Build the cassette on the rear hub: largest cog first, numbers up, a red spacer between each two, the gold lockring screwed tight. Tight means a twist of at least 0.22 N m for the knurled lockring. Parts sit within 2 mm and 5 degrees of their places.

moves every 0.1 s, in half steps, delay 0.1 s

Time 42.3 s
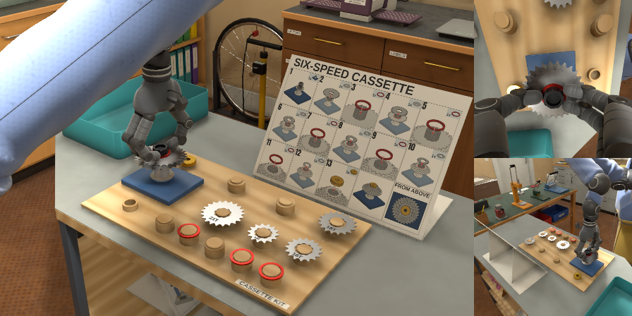C529 R459644523499600500428499430033t500471658i515526660m485527660e500515429

Rt500499500i500501500m500501500
Rt500498500i500503500m500503500
Rt500496500i500504500m500504500
Ri500504500m500504500
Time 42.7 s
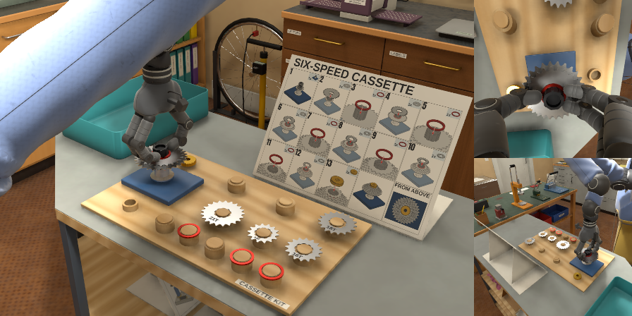C529 R459645523499600501428499430035t500470658i515527660m485528660e500515429

hold
hold
hold
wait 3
R499488496498508498500
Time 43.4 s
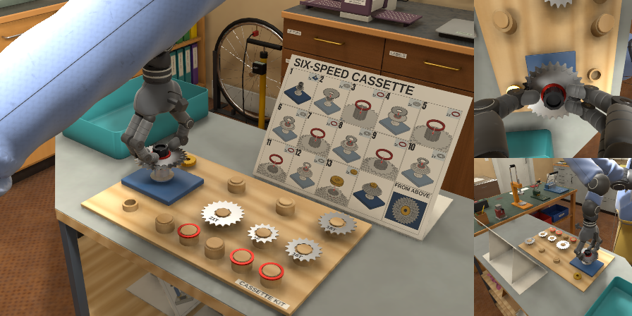C529 R459644523499600501428499430042t500467658i515531660m485531660e500515429

R503476492498516498500t500497500i500504500m500503500
R517466478500522500500t500494507i500512512m500511512
R534464460500528500500t500486516i500514516m500514516
R553470441500530500500t500476516i500521514m500521514
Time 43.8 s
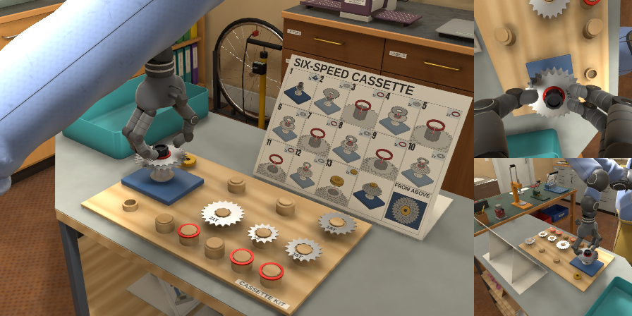C529 R462640520499600500420499440055t500462663i515539668m485539668e501514426

R562480430500532500500e546524420
R567492425498532498500i500511502m500510502e548534418
R567502427498530498500t500496500i500505501e541532421
R567512429498530498500e527514423
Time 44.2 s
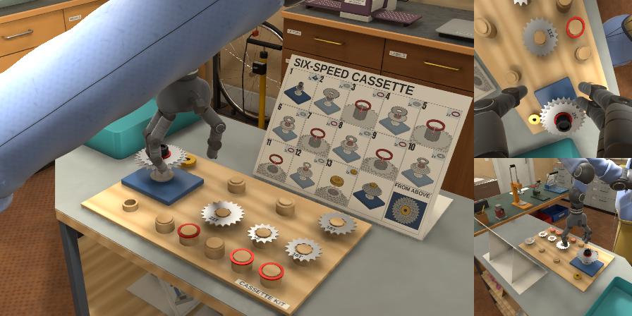C529 R476637505499600501408499461094t500440677i515557678m485557678e510518408

R565518428498532498500e524516427
R556526435498532498500e529532437
R548534446498532498500t500501500e521528452
R534538462498532498500e508510475
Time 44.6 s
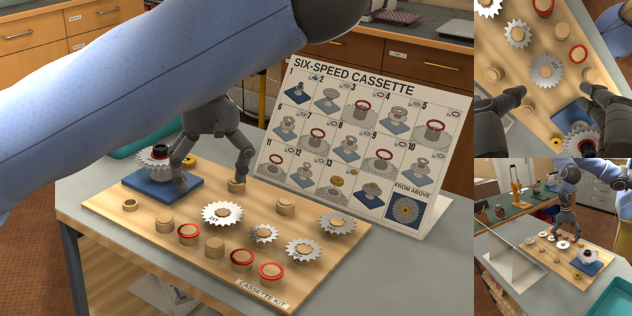C529 R489642491499600501401500484096t500439677i515559678m485558678e517523391

R519536476498530498500e506508489
R508526487498522498500
R501518494500514500500
R498506498
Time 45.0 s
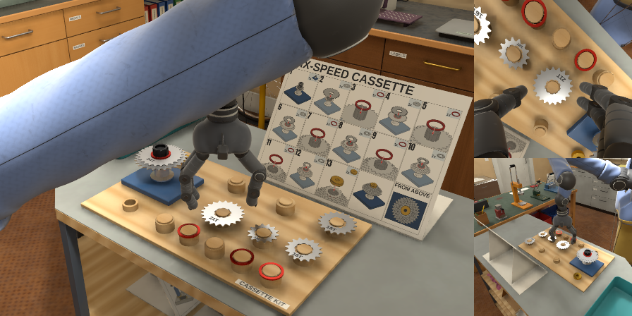C529 R494650487500600500400500503096t500440676i515559678m485558678e518526387

R498500498
hold
hold
R498508500
R498520498
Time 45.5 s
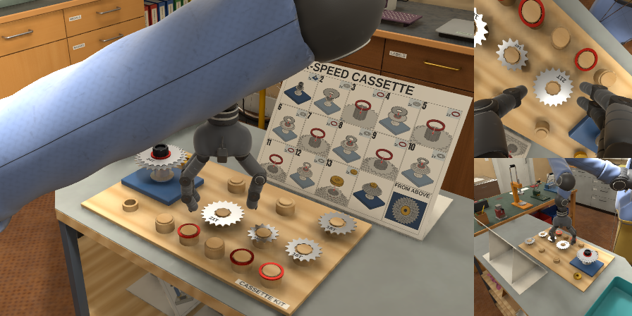C529 R494651487500600500400500505096t500440676i515559678m485558678e519527387

R498524498
R496520497
R496514499
R496506499
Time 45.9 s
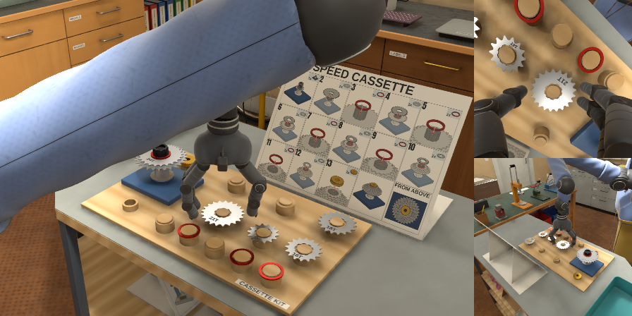C529 R494656487500600500400500505096t500440676i515559678m485558678e519528389

R498502500
R498498498
hold
Rt500504500i500496500m500495500
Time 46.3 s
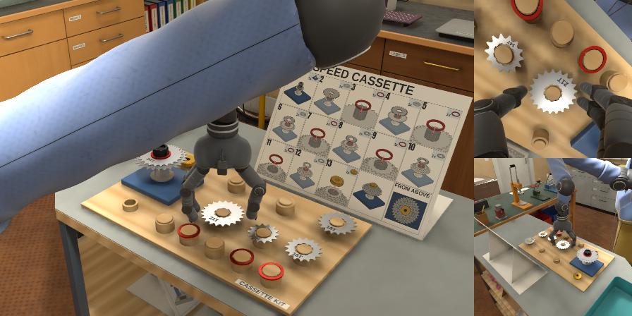C529 R494657487500600500400500505096t500440676i515559678m485558678e520529389

Ri500495500m500494500
Rt500504500
Rt500503500i500495500m500495500
Rt500504500i500495500
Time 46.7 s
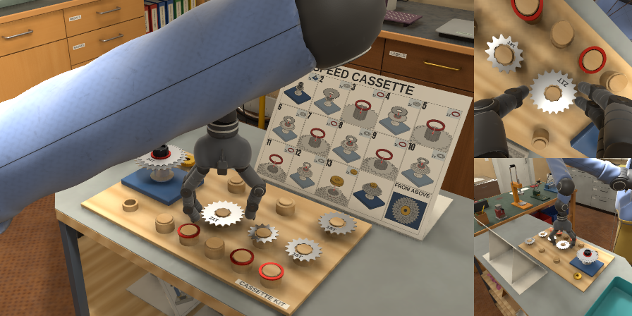C529 R494657487500600500400500505088t500443676i515555678m485554678e520529389

Rt500500501i500500499m500499500
Rt500503500i500499500m500497500
Rt500504500i500498500m500496500
hold
Rt500505500i500497500m500494500
Rt500506500i500497500
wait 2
R498492500
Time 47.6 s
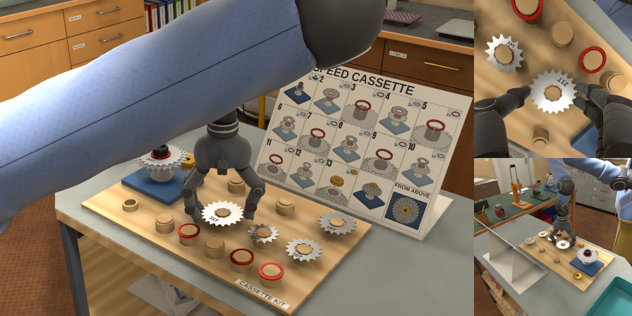C529 R494657487500600500400500505081t500447677i515551678m485551678e520529389

R498486500
R496474499502500498500
R494460501
R484442512502500498500
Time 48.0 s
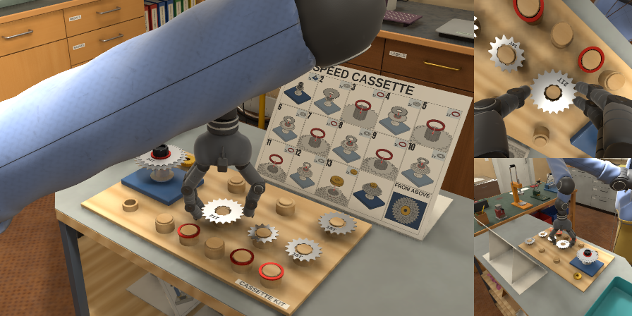C529 R494655487500600501400500505081t500447677i515551678m485551678e519528388

R472430524502500500500
R456428540502500500500
R444434553502500500500
R435448562502500498500
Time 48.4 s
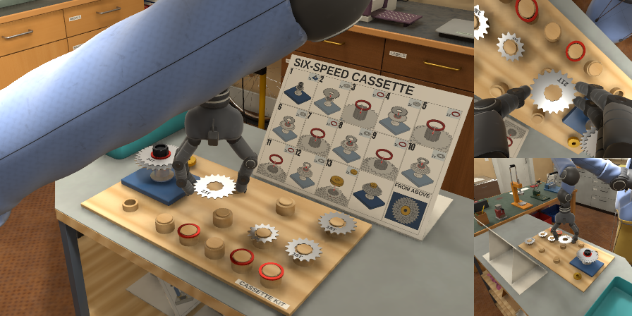C529 R488641492500600503400500505081t500447677i515551678m485551678e515520390

R430460569504500499500
R428470571e468476570
R430478569504500503500
R432490565
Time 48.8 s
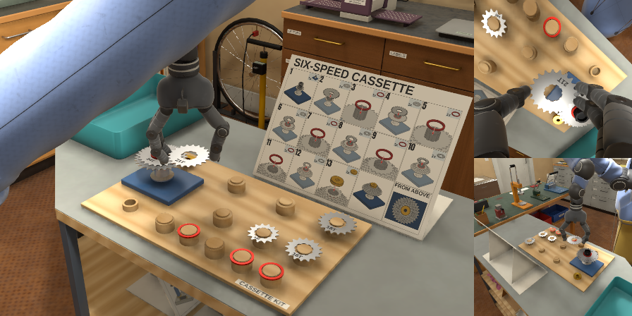C529 R474633507502600504400501505081t500447677i515551678m485551678e506510405

R439498558504500501500
R451506548
R463512533504500501500
R477514517
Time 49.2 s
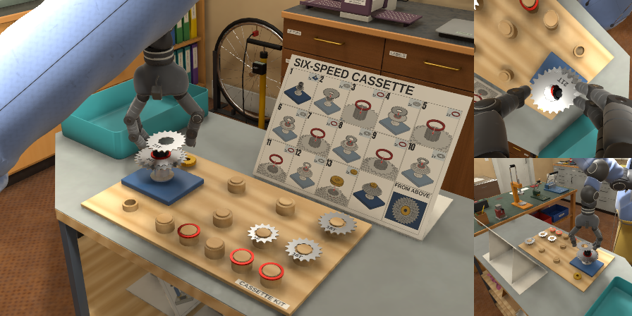C529 R461632520501600506400501505081t500447677i515551678m485551678e498507419

R489512507504500501500
hold
hold
hold
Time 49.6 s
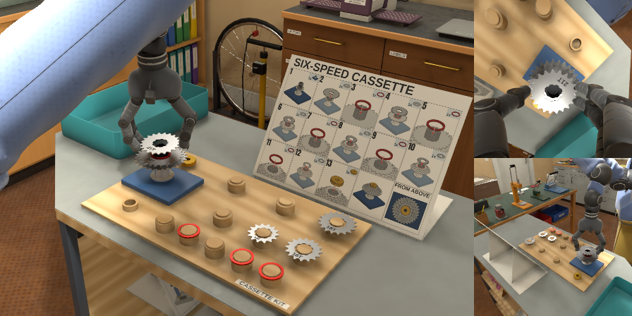C529 R458636523501600508400501505081t500447677i515551678m485551678e498508422

R496502497
R496508497502500502500
R498508498
R500504498
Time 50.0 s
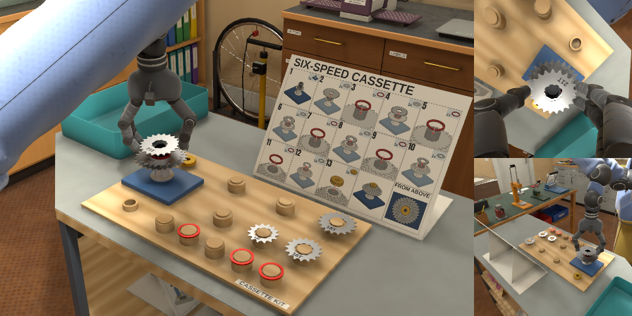C529 R458637523500600508400500505081t500447677i515551678m485551678e498509422

R498500500
R496498501
R498498502494500499500e501512520
R498498502490500501500e500518530
